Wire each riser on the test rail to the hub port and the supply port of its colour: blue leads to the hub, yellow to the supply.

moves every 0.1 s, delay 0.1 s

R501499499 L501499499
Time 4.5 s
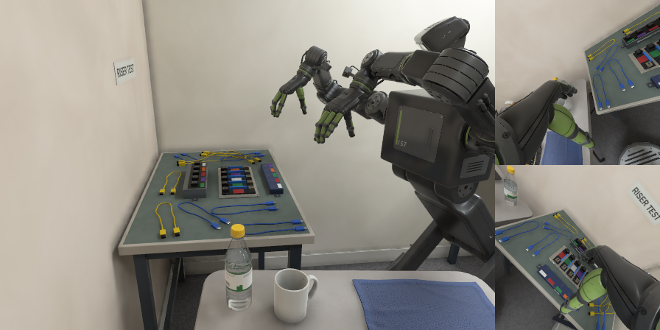C520 R539564558500600500406500465096t515488623i521606624m504606625r487607622l472604602e591556624 L562566483500600500593500536096t515512623i521394624m504394625r487393622l472396602e601518416

R501496499e499500500 L501497499
R501490499e500492500 L501491499e499492501
R501482499e500484500 L501483499e500484501
R501476498e503475501 L501476499e500478501
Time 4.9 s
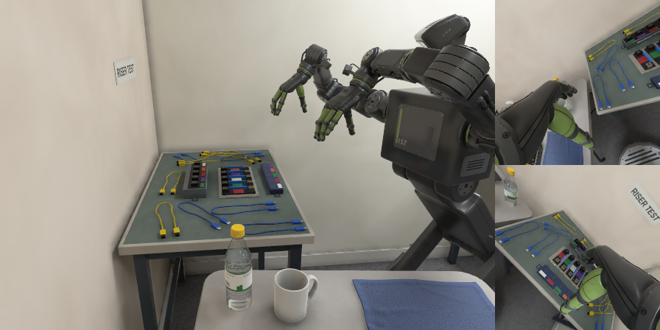C520 R539561558500600500406500465096t515488623i521606624m504606625r487607622l472604602e591552624 L562562483500600500593500536096t515512623i521394624m504394625r487393622l472396602e601514416

R501471498e507465502 L501472499e501476502
R501474499e505471501 L502475499e500478502
R501478499e499482500 L502479500e499480501
R501479499e497485499 L501480500e499480501
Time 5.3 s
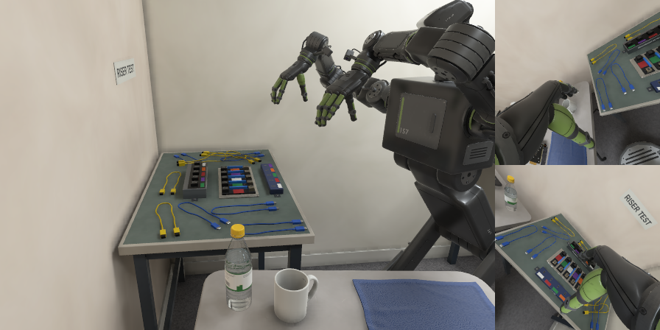C520 R539550558500600500406500465096t515488623i521606624m504606625r487607622l472604602e593539624 L562551483500600500593500536096t515512623i521394624m504394625r487393622l472396602e601505417

R500480499e498483499 L501480500e499479501
R501478498e499480500 L501478499e500478501
R502479498e497484499 L502479499e499479501
R502484499e489498497 L502485499e498482501
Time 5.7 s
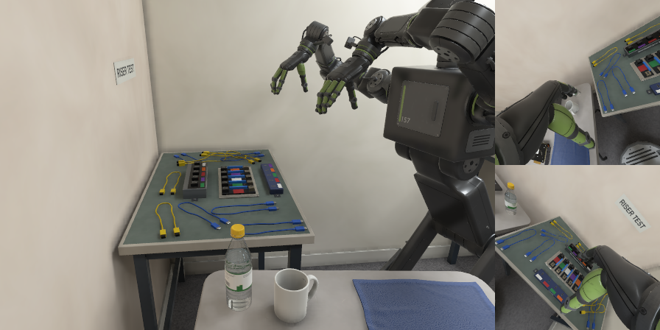C520 R539542558500600500406500465096t515488623i521606624m504606625r487607622l472604602e593531624 L562543483500600500593500536096t515512623i521394624m504394625r487393622l472396602e601496417

Re489505497
hold
hold
hold
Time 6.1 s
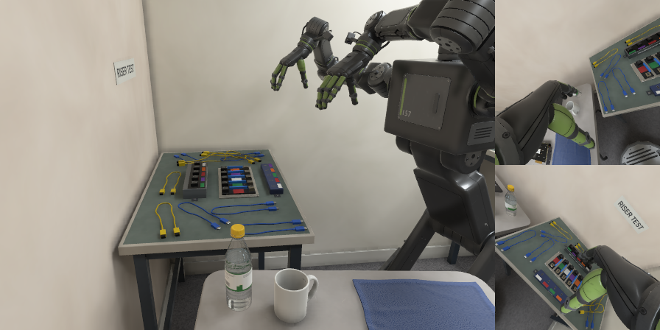C520 R538540558500600500406500465096t515488623i521606624m504606625r487607622l472604602e590532623 L562542483500600500593500536096t515512623i521394624m504394625r487393622l472396602e600493417

hold
hold
B502494500
B505484500
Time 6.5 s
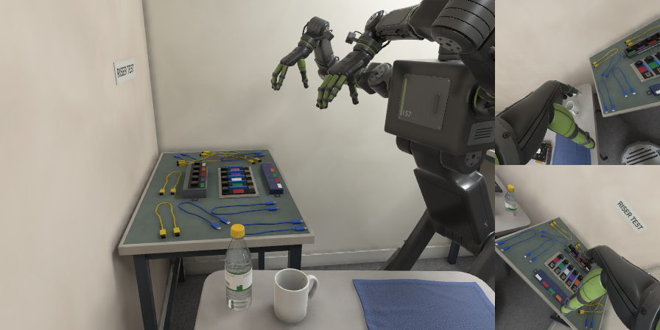C520 R539540558500600501406500465096t515488623i521606624m504606625r487607622l472604602e590532624 L562541483500600500593500536096t515512623i521394624m504394625r487393622l472396602e600493417

B509473500
B512463500
B515455500
B517450500
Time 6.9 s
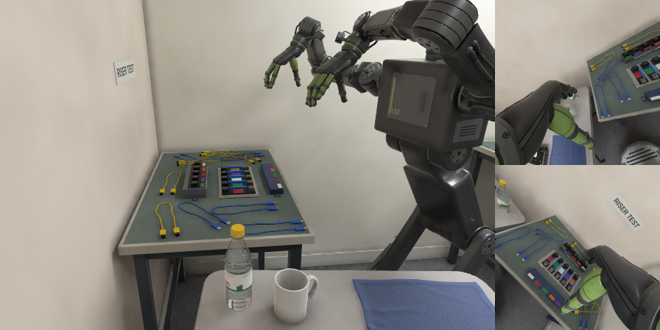C520 R529540570500600501406500465096t515488623i521606624m504606625r487607622l472604602e580533636 L552541496500600500593500536096t515512623i521394624m504394625r487393622l472396602e590493430

B518448500
B517449500
B515453500
B513459500
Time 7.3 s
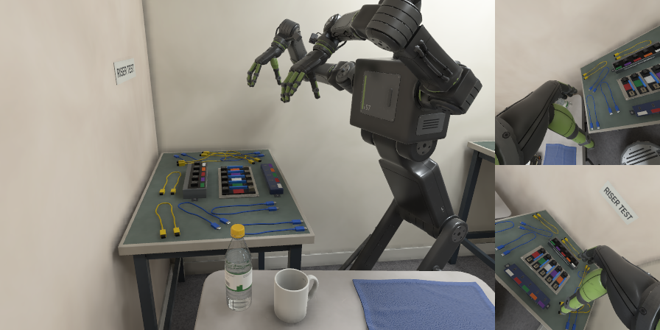C520 R513540589500600500406500465096t515488623i521606624m504606625r487607622l472604602e566532654 L537542514500600500593500536096t515512623i521394624m504394625r487393622l472396602e576493447

B511468500
B508477500
B504488500
hold
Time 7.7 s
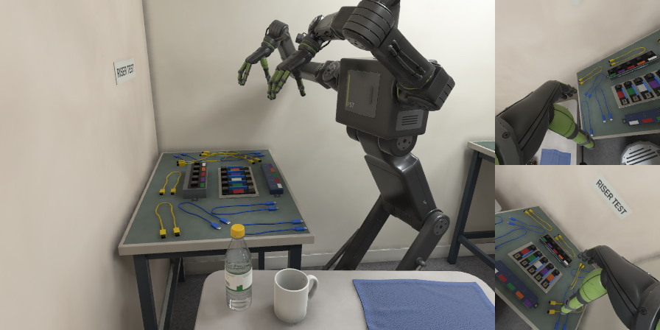C520 R506540598500600500406500465096t515488623i521606624m504606625r487607622l472604602e560531663 L530541523500600500593500536096t515512623i521394624m504394625r487393622l472396602e569493455

hold
hold
L500499501
hold
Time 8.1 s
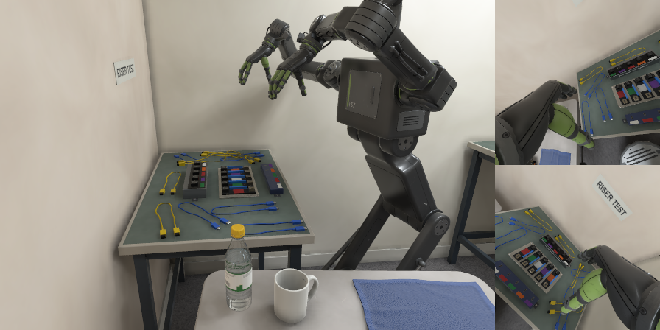C520 R508540596500600501406500465096t515488623i521606624m504606625r487607622l472604602e559532662 L531541522500600500593500536096t515512623i521394624m504394625r487393622l472396602e569493455

hold
hold
hold
L503499498
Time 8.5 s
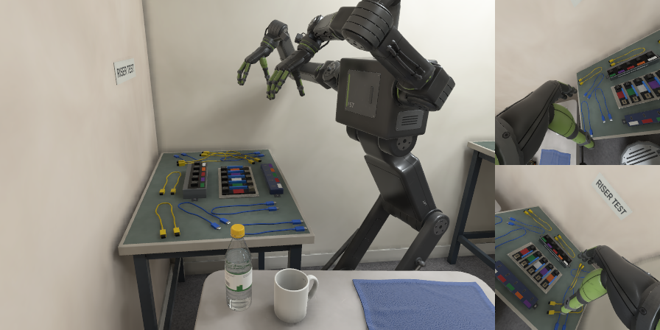C520 R507540597500600500406500465096t515488623i521606624m504606625r487607622l472604602e559532663 L530541522500600500593500536096t515512623i521394624m504394625r487393622l472396602e569493455

hold
Li501500500r500511501l500502501
Li502500500m501500500r500542494l502524507
Li502500500m502500500r502563467l506554496
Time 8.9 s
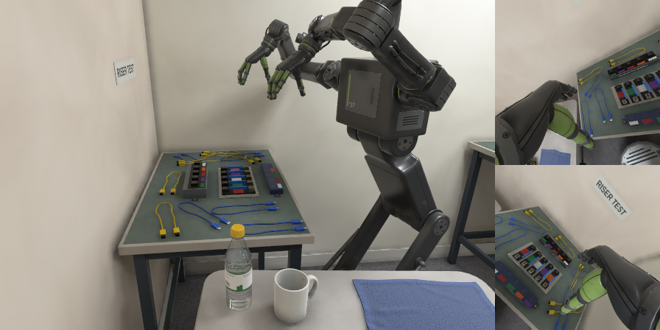C520 R507540597500600500406500465096t515488623i521606624m504606625r487607622l472604602e559532662 L530541522500600500593500536096t515512623i522395624m504394625r487412622l472403606e569493456

Lr503549448l507560468
Lr502521458l505536455
Ll501510466
hold
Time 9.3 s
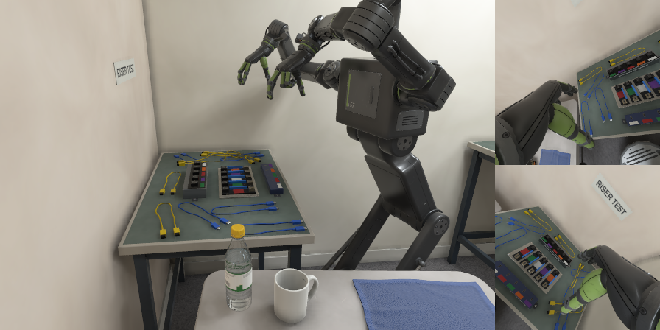C520 R507540597500600500406500465096t515488623i521606624m504606625r487607622l472604602e559532662 L530541522500600500593500536096t515512623i523394624m506394625r490461571l479462566e569493456

Lr500500498l500498495
Rm500498500 Lr500500498l500499497
Ri498500500m500481499r500489501l500498501 Lr500500498l501500498
Ri496500500m500456485r500458494l502476507 Lr500500498
Ri495500500m502446462r502437467l506446496
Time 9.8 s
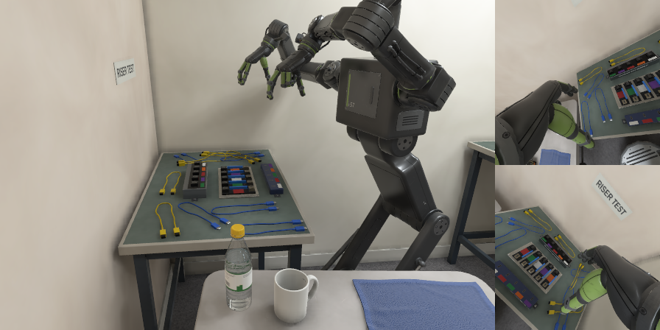C520 R507540597500600500406500465096t515488623i520606624m504593625r487598623l472602604e559532662 L530541522500600500593500536096t515512623i523394624m506394625r490461568l479461560e569493456

Rm502461457r503451448l507440468
Ri498500500m502484471r502479458l505464455 Lr500499499
Rl501490466
Rm500499494
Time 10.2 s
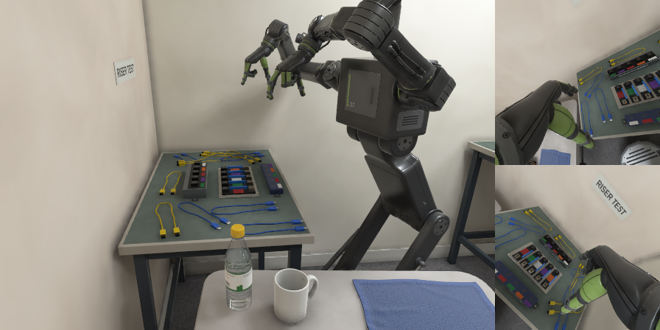C520 R507540597500600500406500465071t515488623i516605624m506544580r490539572l479538569e559532662 L530541522500600500593500536096t515512623i523394624m506394625r490460567l479461560e569493456

Rm500500495r500500498l500502495 Lt500499500i500501500m500501500
Rr500500498l500501497 L499504497501496499500t500488501i500515501m500512500
Rr500500498l501500498 L496512493504489497500
Rr500500498 L494526490506482495500t500486501i501512500m500512500
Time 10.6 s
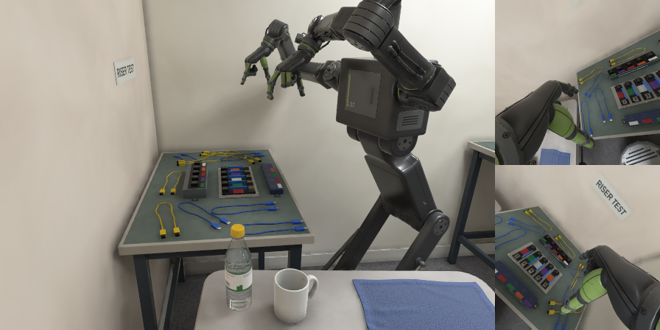C520 R507540597500600500406500465072t515488623i515606624m506544574r490539569l478539560e559532662 L530543522501600501592498540087t515505624i523405626m506401625r490460567l479461560e568495455

L493539488507477494500t500489500i501511500m500512500
L492547488506475494500t500488500i500512500m500512500
Rr500501499 L493549489504474494500t500488500i500512500m500512500
L494550490502474495500t500489500i500512500m500512500
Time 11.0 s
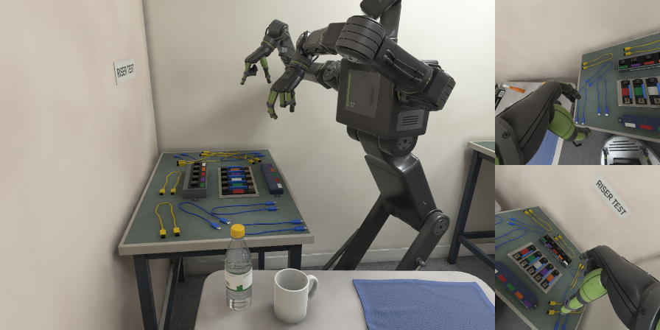C520 R507540597500600500406500465072t515488623i515606624m506544574r490539567l479539560e559532662 L526560517508599512572486568057t515490624i524420625m506416625r490460567l479461560e562505456

L495550491501474496500t500490500i500510500m500512500
L495550491500474497500t500491500i500505500m500505500
L495551491498475498500t500497500i500503500m500505500
L495551492496476499500t500497500
